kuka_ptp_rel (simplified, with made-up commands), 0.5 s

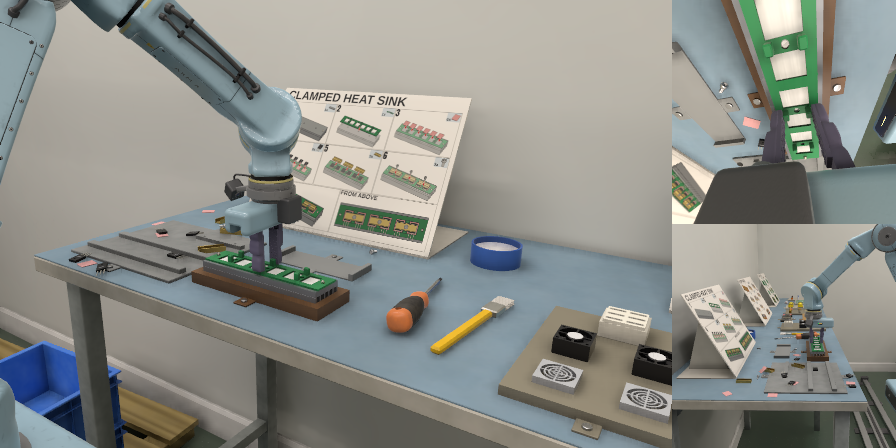R joints -10 22 -34 115 2 55 42, 472 -125 47, 1 0 -100, -100 0 -1, 28. Torso joints 356. Base. Camera -156 -639 335, 81 52 -28, 54 -84 2

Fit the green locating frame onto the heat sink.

PTP_REL {A1 -0.02, A2 0.05, A3 -0.03, A4 -0.01, A5 -0.10, A6 0.12, A7 0.02}
GRIP(42.9)
